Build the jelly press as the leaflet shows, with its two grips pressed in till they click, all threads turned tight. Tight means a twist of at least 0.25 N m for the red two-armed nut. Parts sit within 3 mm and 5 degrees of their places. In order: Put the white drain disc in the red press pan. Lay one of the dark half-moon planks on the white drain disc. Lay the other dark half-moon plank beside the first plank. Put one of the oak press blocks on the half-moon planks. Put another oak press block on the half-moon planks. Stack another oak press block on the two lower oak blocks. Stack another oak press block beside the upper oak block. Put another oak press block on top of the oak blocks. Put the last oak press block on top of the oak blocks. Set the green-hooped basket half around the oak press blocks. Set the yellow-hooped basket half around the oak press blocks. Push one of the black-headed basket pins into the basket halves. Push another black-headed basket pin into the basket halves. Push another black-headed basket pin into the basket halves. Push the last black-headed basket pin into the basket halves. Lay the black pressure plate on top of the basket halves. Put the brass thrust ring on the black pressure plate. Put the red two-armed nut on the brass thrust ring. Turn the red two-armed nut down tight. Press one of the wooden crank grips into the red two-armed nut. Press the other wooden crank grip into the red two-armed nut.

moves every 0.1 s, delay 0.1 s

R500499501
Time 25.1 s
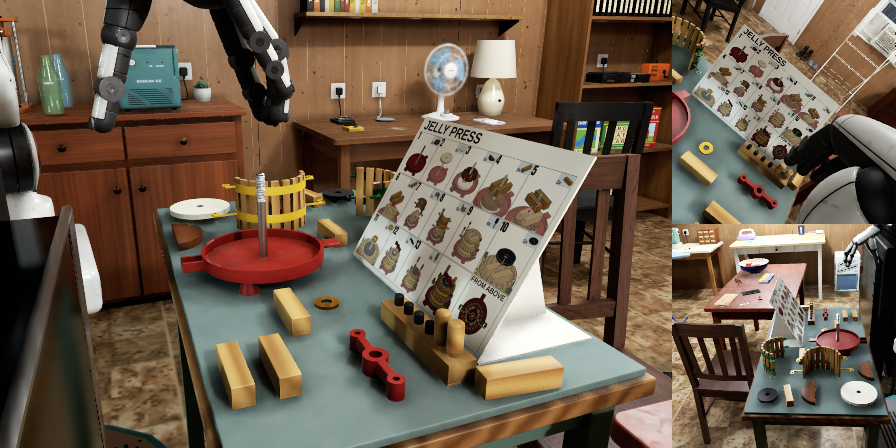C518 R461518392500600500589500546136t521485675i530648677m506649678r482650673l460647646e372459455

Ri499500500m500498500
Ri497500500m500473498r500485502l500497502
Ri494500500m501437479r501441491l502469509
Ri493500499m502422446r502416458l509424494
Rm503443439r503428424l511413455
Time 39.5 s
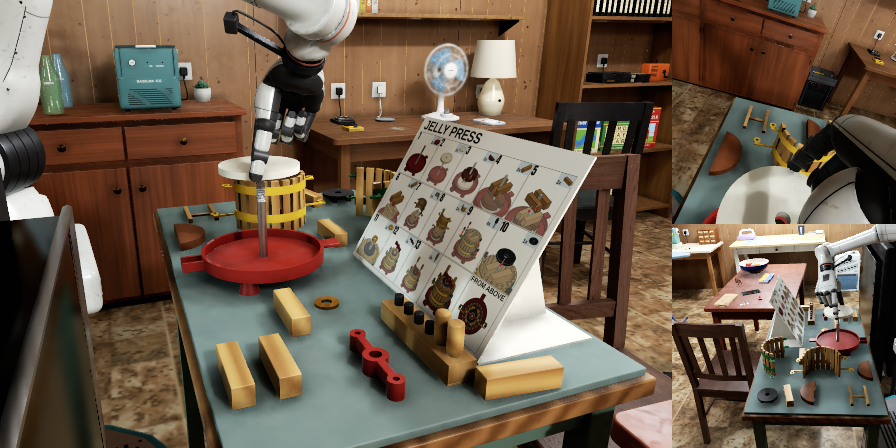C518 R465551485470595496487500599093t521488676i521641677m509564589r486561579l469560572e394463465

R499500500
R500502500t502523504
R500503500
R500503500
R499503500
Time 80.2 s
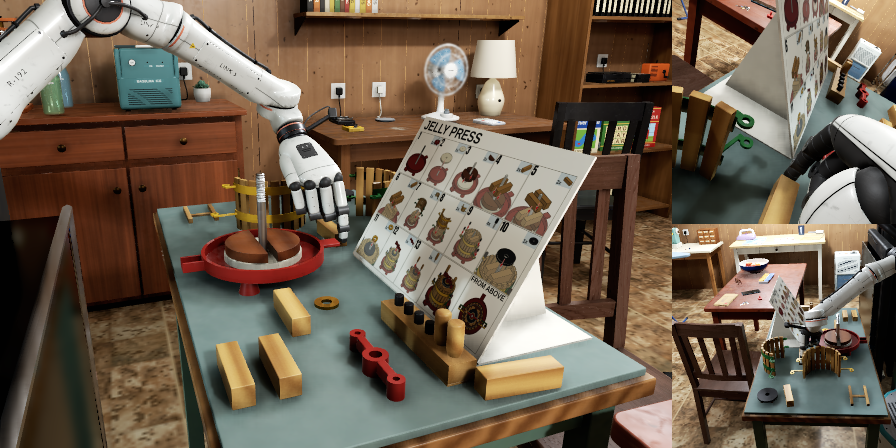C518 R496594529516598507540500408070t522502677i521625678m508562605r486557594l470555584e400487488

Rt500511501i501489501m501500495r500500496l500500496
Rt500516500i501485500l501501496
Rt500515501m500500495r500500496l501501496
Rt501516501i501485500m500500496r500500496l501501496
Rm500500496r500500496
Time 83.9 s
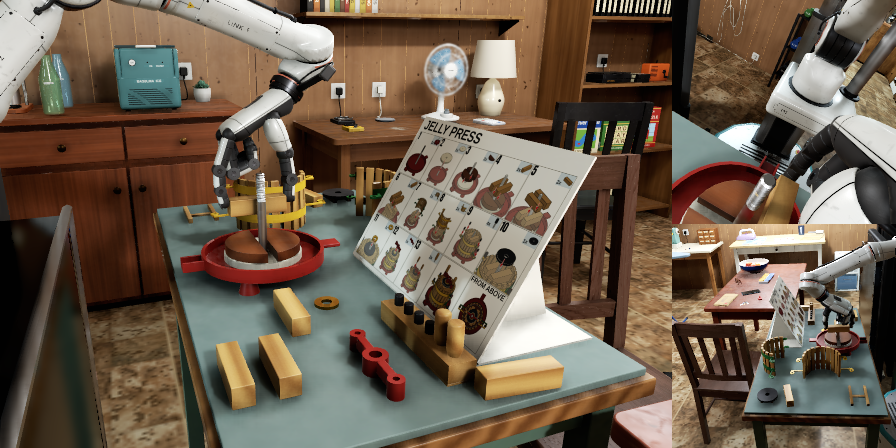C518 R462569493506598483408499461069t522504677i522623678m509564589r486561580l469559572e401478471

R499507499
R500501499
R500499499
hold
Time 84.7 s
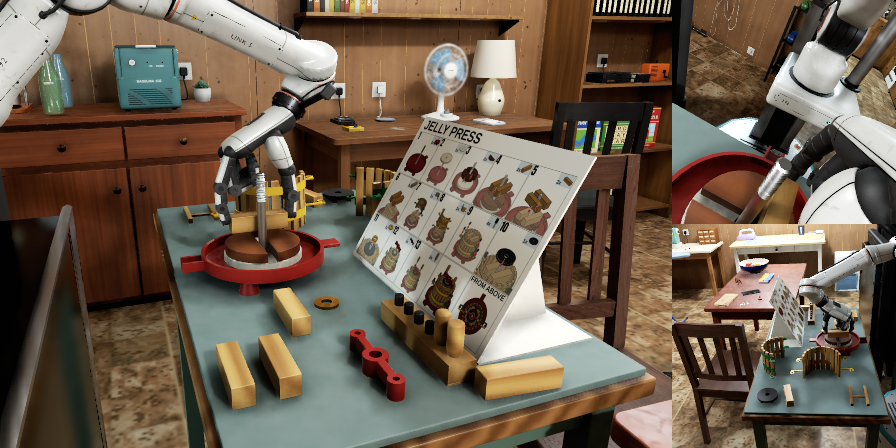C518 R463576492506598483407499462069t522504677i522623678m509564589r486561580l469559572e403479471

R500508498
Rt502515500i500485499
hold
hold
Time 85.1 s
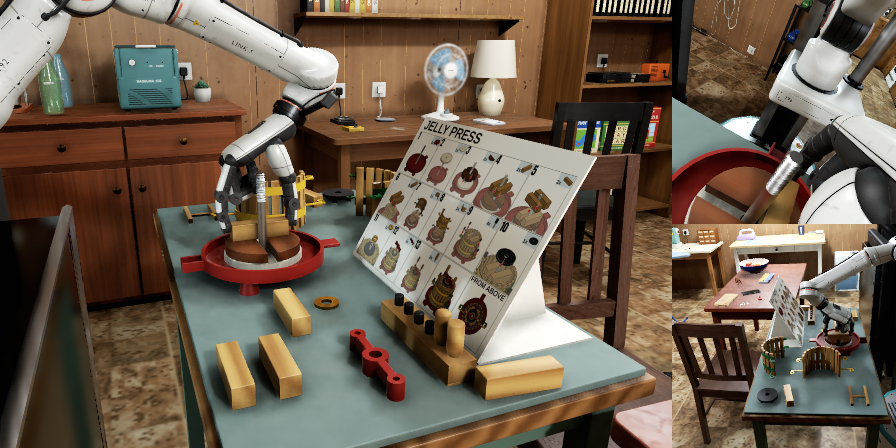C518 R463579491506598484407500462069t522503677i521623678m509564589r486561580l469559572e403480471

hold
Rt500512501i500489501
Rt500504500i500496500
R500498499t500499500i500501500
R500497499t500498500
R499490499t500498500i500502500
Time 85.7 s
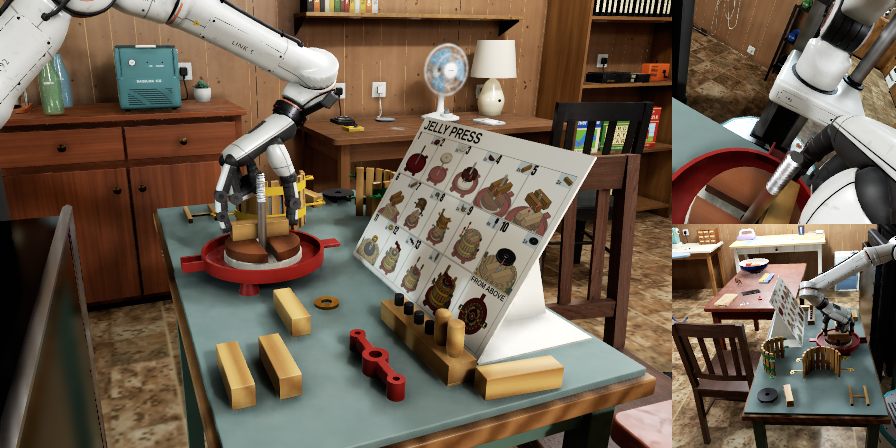C518 R463579491506598484407499462071t523502677i521625678m509564589r486561580l469559572e404480471

R499483501500499499500t500498500i500502500
R500478510500495499500t500495500i501507500m500499503r500499502l500499502
R502477521498490499500t499492500i500512500m500499508r500498506
R503477531497486498500t499494500i501510500m500497511r500498505l501497507
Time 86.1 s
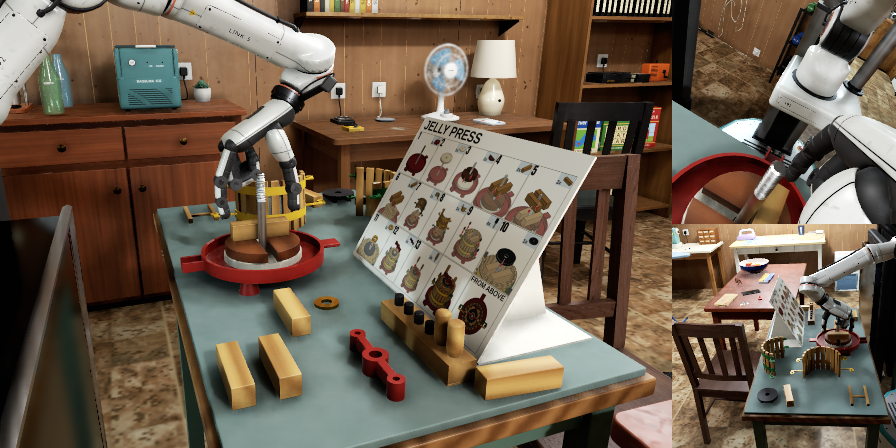C518 R463571494508598484410500457077t523497677i521630678m509563590r486560581l469559573e402479472

R503479536496483498500t499499500m500498510r500498509l501499505
R504480539496482497500m500500508l502497505
R505482540497481497500t500502500m500501505r500499507l501498504
R504484538497481497500m500501503r500500503l501498504
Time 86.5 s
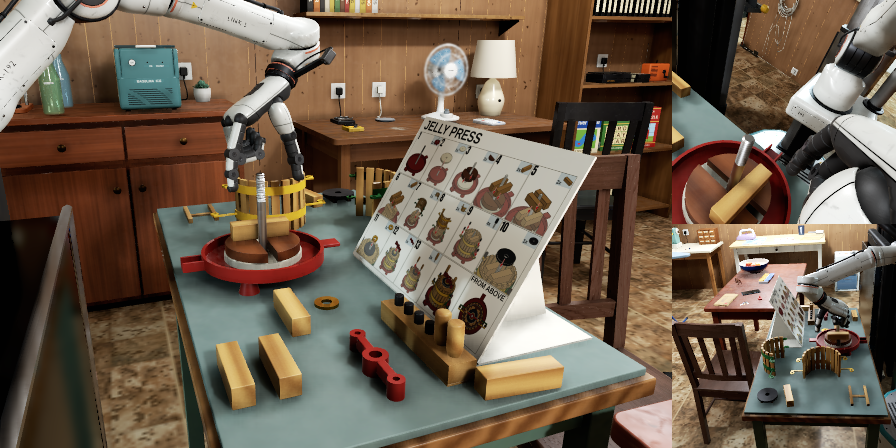C518 R466562510516597482423501436083t522495677i522637678m509561603r486557590l470555580e400482480

R504486538497482496500m500500502r500500503
R504488539497482496500l500501502
R504491538498481496500
R504493538498481496500l500501501
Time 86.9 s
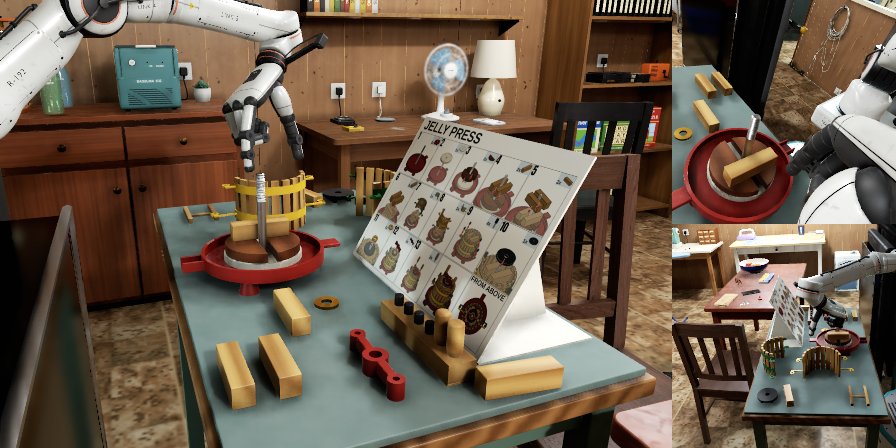C518 R468556527524596483443500418083t522495677i522637678m509562605r486557594l470555583e397487491

R505494538498481496500
R505497539499481496500
R505498538500481495500
R505500538500481495500
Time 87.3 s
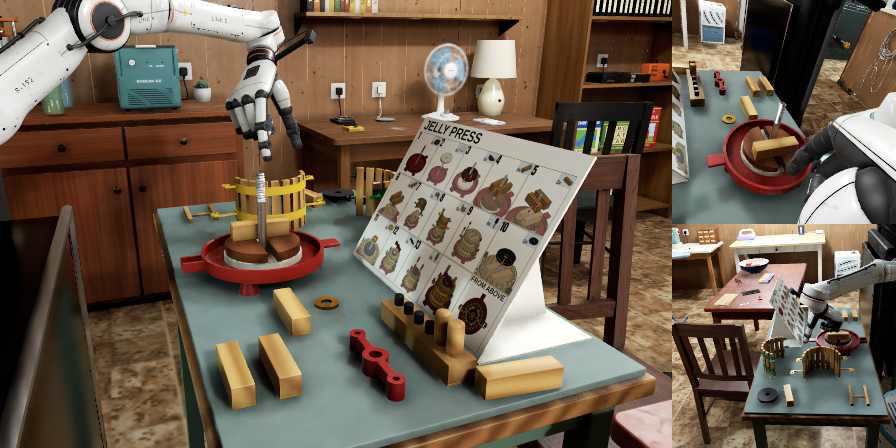C518 R470554544533594489468500405083t522495677i522637678m509562605r486557594l470555584e394494500

R505503538500481495500
R505506538500481495500
R505507537500481495500
R505510538501480495500
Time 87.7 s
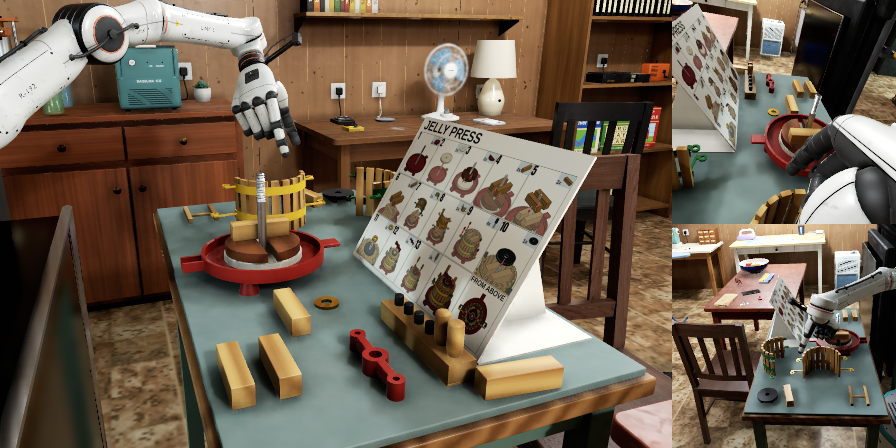C518 R473556561541591498495499400083t522495677i522637678m509562605r486557594l470555584e391499506

R506512537502480495500
R506515537502481495500
R506517537502481495500
R506519537502481496500
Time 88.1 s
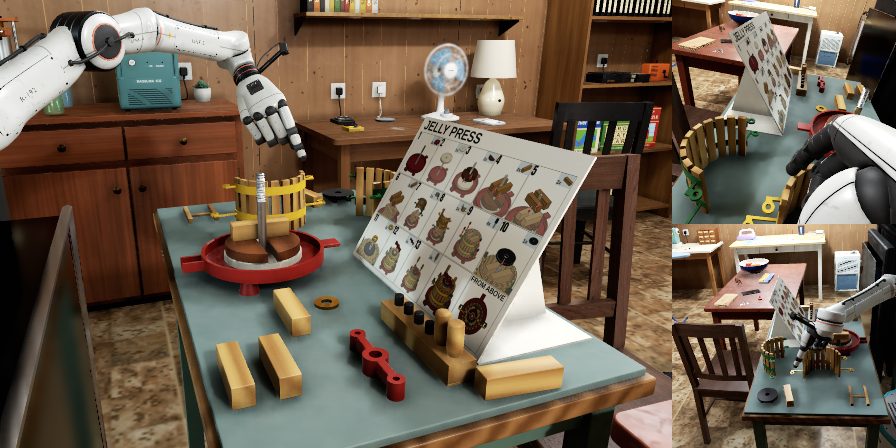C518 R476562578545589510523499403083t522495677i522637678m509562605r486557594l470555584e387502510

R506522537503481496500
R505529535503481496500
R505533530502483496500
R504534520502488497500
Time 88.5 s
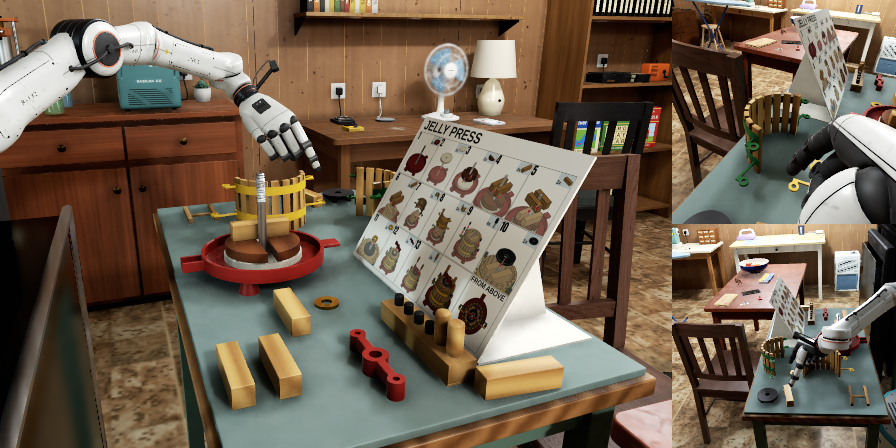C518 R478573594545586524548499412083t522495677i522637678m509562605r486557594l470555584e385505513

R502533511502493499500
R500526505
R500518501
R499509499
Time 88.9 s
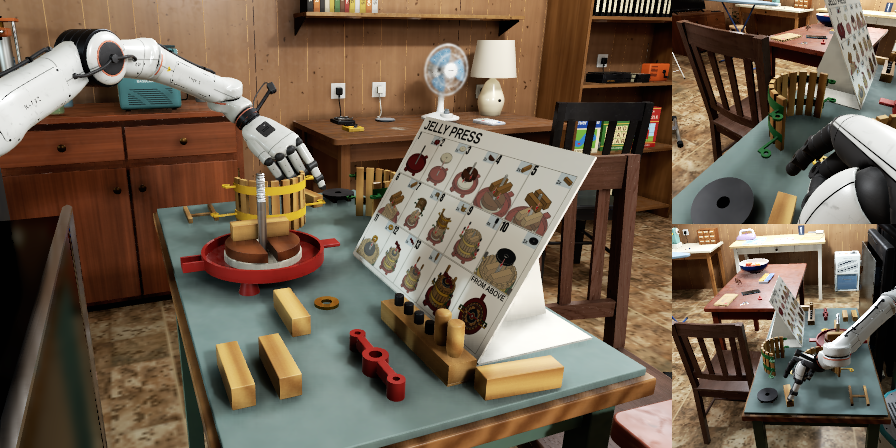C518 R479586600544585528555499417083t522495677i522637678m509562605r486557594l470555584e385509515

hold
hold
hold
R500506498500499500500
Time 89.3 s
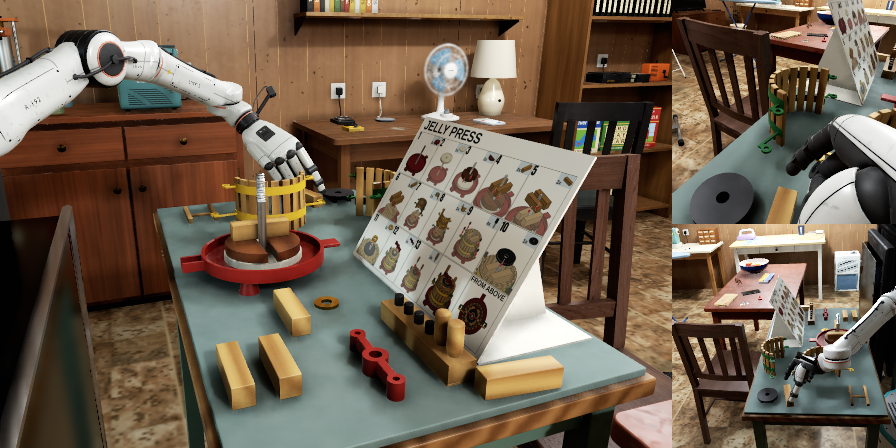C518 R479588600544585529555499417083t522495677i522637678m509562605r486557594l470555584e386509515

R500513498500498499500
R500515498
R500511499
R500506499
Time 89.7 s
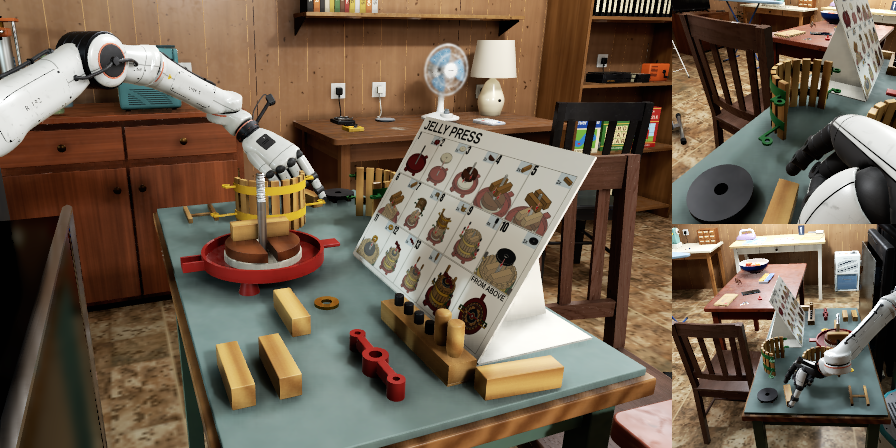C518 R479593599545584530557499418083t522495677i522637678m509562605r486557594l470555584e386510516

hold
hold
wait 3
R499498498
hold
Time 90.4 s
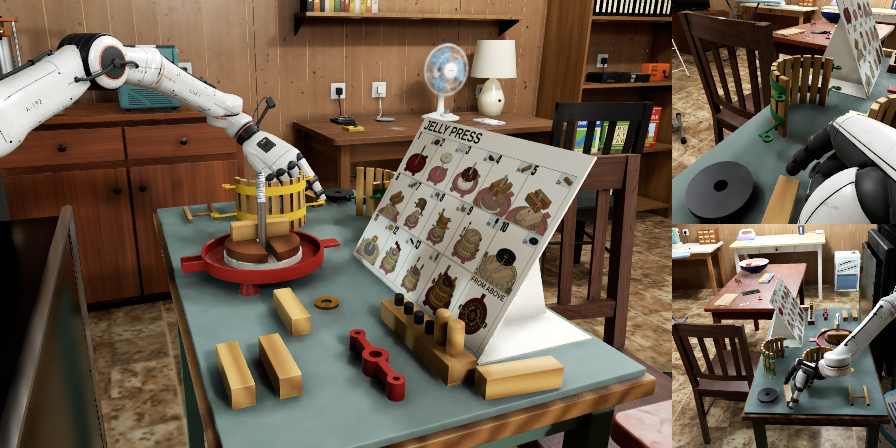C518 R479594599545584530557499418083t522495677i522637678m509562605r486557594l470555584e386511516

hold
hold
Rt500503500i500496500
Rt500505500i500494500
Ri500494500
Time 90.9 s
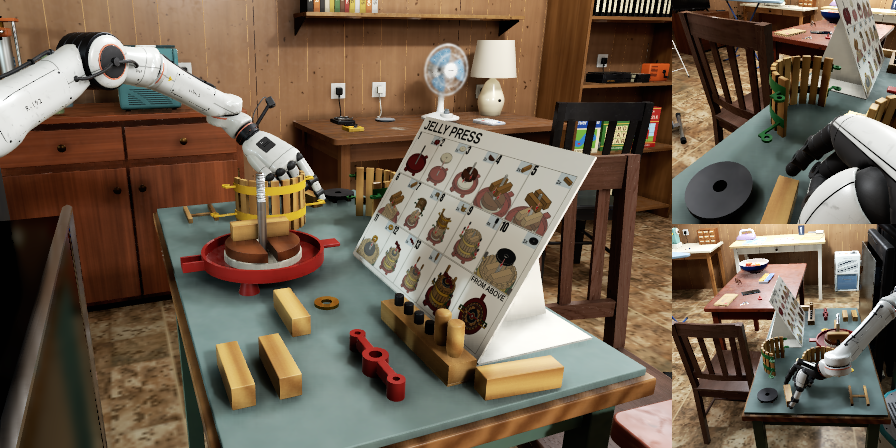C518 R479594599545584530557499418080t522497677i522635678m509562605r486557594l470555584e386510516

Rt499504500i499494500
Rt499504500i499494500
Rt500504500i500494500
Rt500504500i500494500
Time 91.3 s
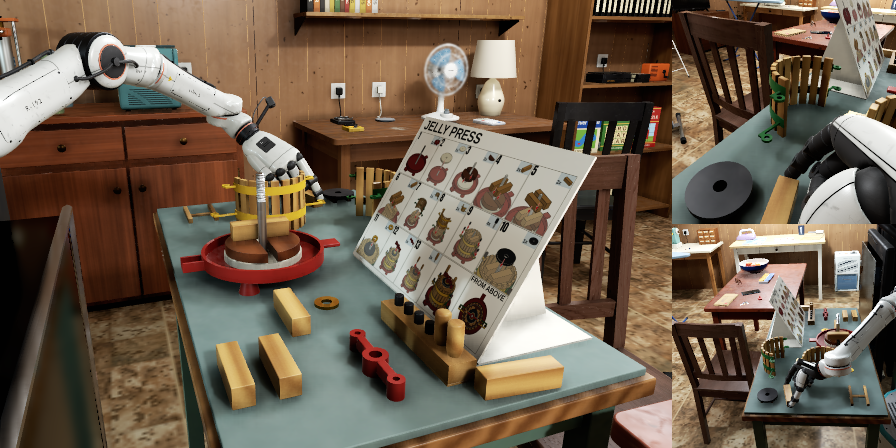C518 R479594599545584530557499418070t521503677i521627678m509562605r486557594l470555584e386510516

Rt500499500i500499500
Rt500505501i500494501m500500499r500500499
Rt500512501i501489501m500500495r500500496l501501497
Rt500517500i501484500l501501496
Rm500500495r500500496
Rt501515500m500500495r500500496l501501496
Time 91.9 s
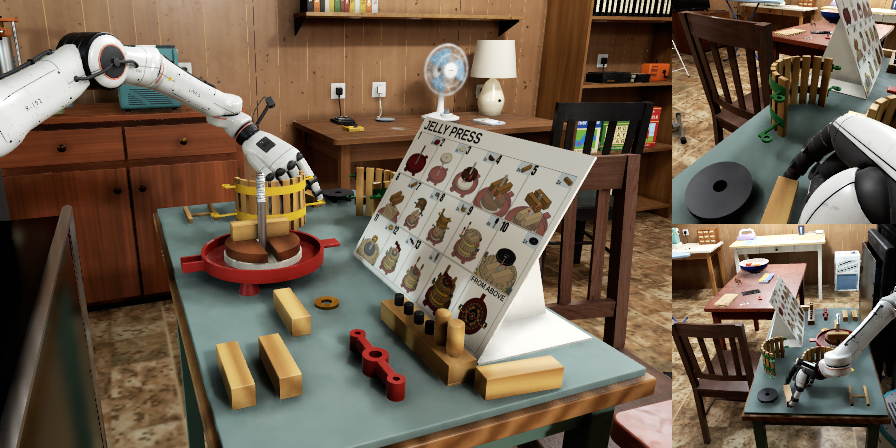C518 R479594599545584530557499418067t521504677i521624678m509562601r486557591l470556582e386510516

Rr500500496
Rm500500496r500500496l501501497
R500497499m500500496r500501496l500501497
R500491499
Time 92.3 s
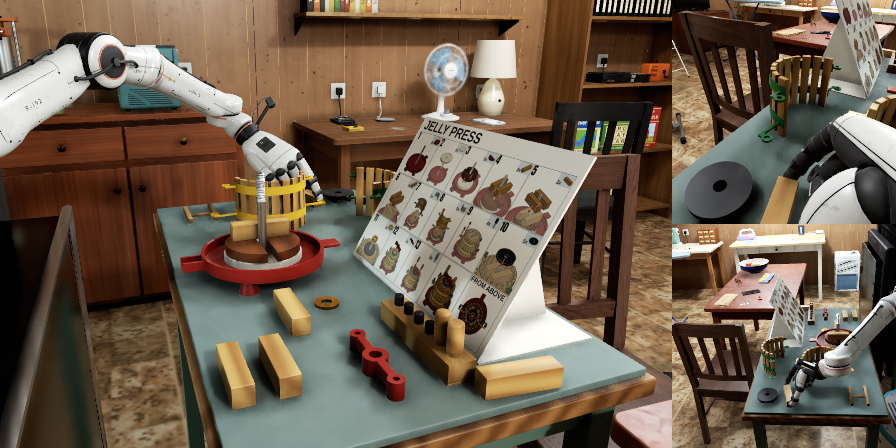C518 R479594599545584530557499418067t521504677i521624678m509562596r486557586l470557578e386510516

R499483499m500500496r499501496l500501497
R499473496501499500500
R499465493501498500500m500501497r499501497l500501497
R499458484500496501500
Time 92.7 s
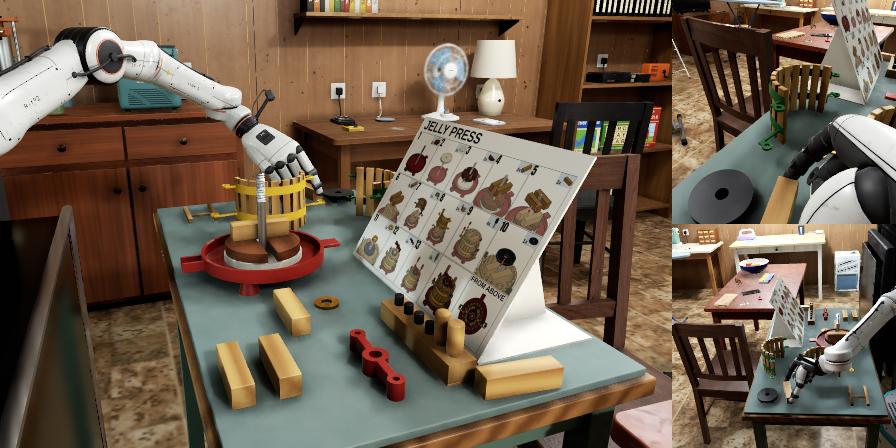C518 R479588599544584530557499418067t521504677i521624678m509562591r486558582l470558574e385507514

R498456476499493501500m500502498r500502498l500501499
R498458467500491500500
R498463462500489500500
R497466458500488500500
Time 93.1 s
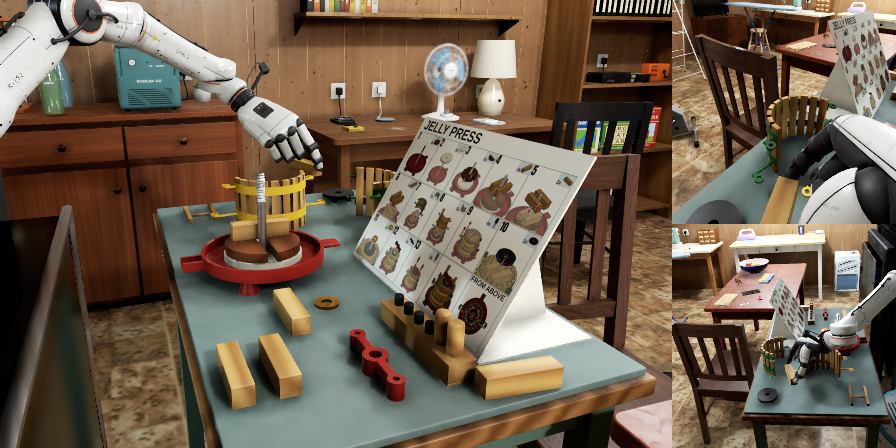C518 R478570590541584535565499424068t521504677i521624678m509564589r486560580l469560572e382488502

R497466456500488500500
R497468455499487500500
R497470454499487501500
R497471453499487501500
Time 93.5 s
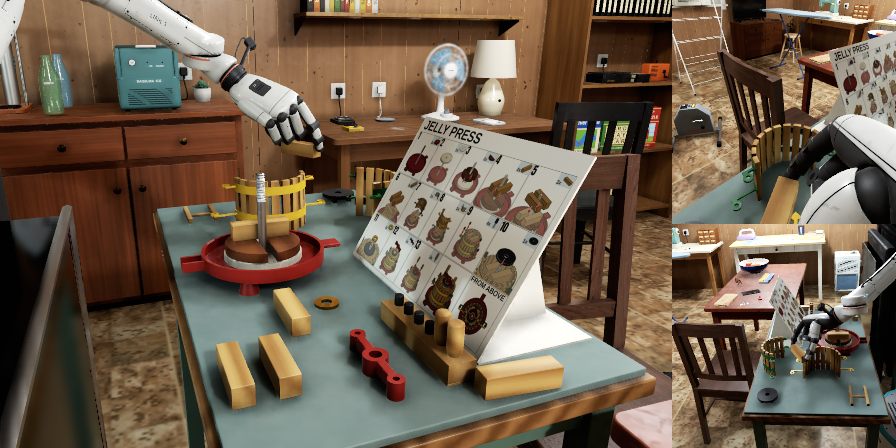C518 R477556572534584542579499439068t521504677i521624678m509564589r486560580l469560572e375469480

R497472452500486500500
R497475451500486500500
R497477451500486501500
R497480455499486501500
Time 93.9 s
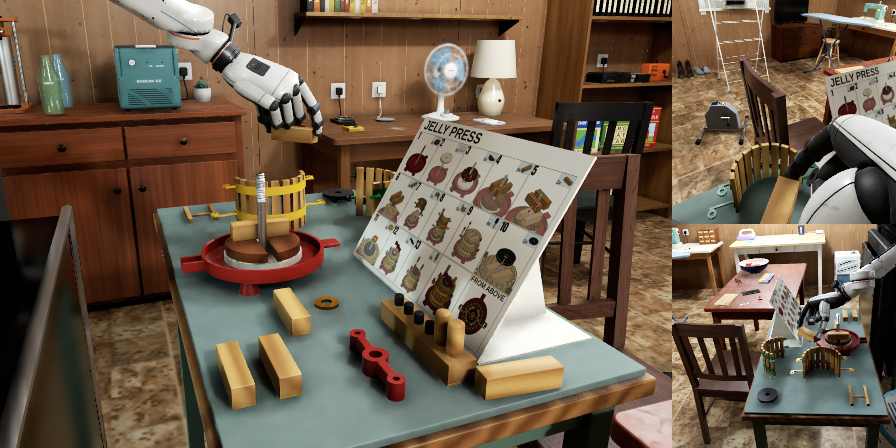C518 R475545552524584548590499457068t521504677i521624678m509564589r486560580l469560572e364459457

R498484458499487500500
R498488462500489500500
R498491467500491501500
R498492471499491500500
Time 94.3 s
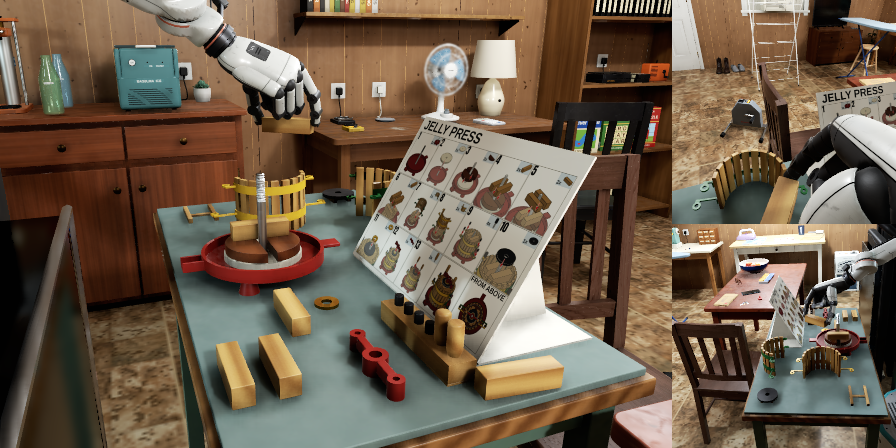C518 R474538534514584552597499476068t521504677i521624678m509564589r486560580l469560572e353457444

R498494473499491500500
R498494473500492500500
R498496474500492501500
R498496474500492500500
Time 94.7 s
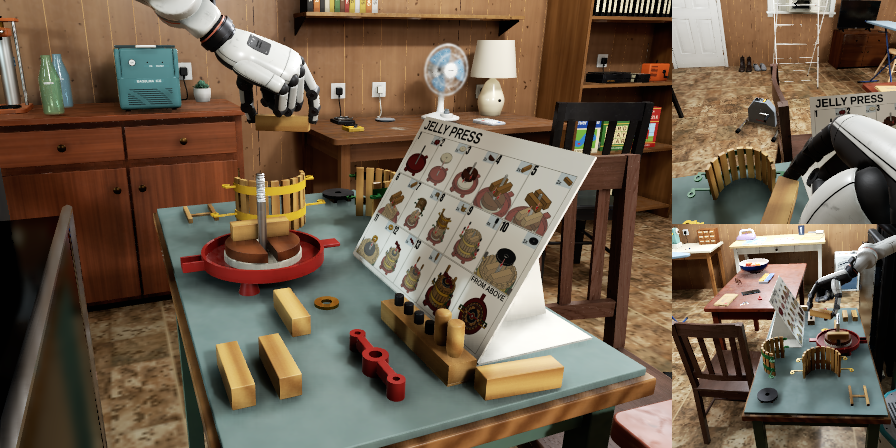C518 R473535522507585553599499488068t521504677i521624678m509564589r486560580l469560572e347457440

R498497474500491500500
R498498472500491500500
R498499469500490500500
R498500465500488500500
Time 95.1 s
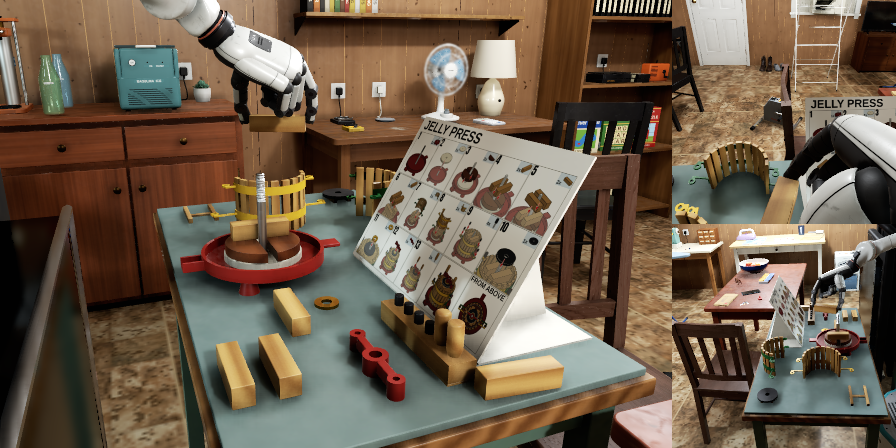C518 R472534508499585553600499502068t521504677i521624678m509564589r486560580l469560572e343457440

R498501462500487500500
R498505457500486500500
R498512454500485500500
R498522457500486500500
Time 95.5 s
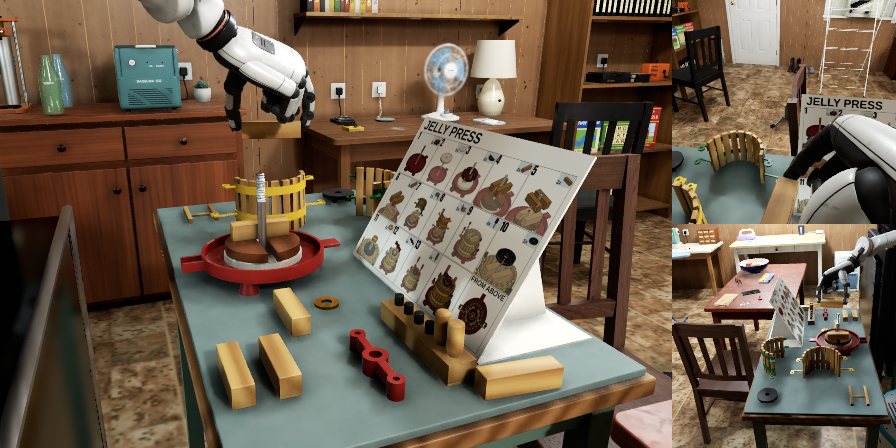C518 R471535493491585552598499519068t521504677i521624678m509564589r486560580l469560572e345457441

R498534465499488501500
R499545477499492501500
R499551489500496501500
R499551496
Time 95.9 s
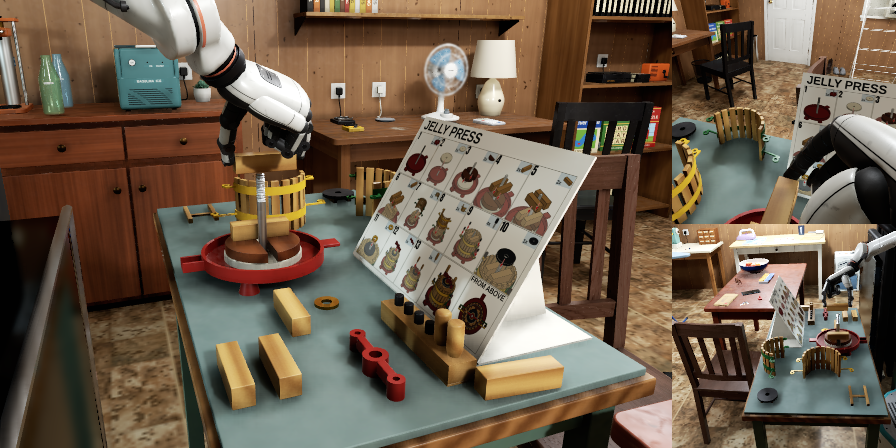C518 R470549478482585550594499535068t521504677i521624678m509564589r486560580l469560572e357457441

R499546499499500500500
R499538500
R499530500
R499520499
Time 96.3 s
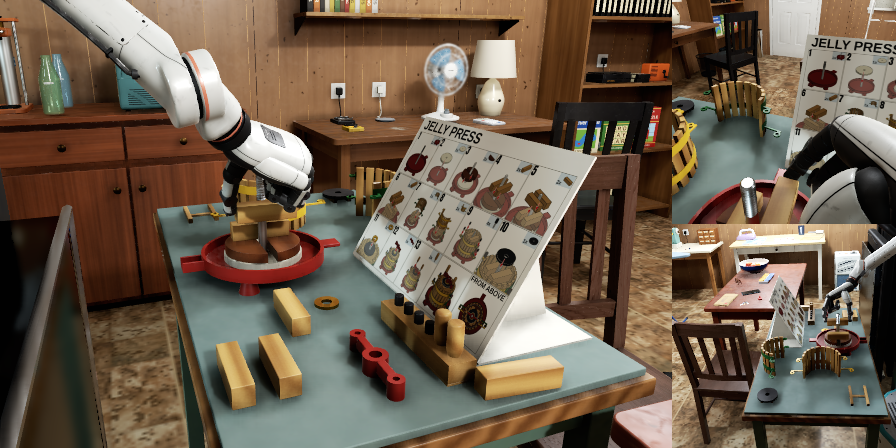C518 R470569477481584550593500537068t521504677i521624678m509564589r486560580l469560572e369459440

R499512499
hold
hold
hold
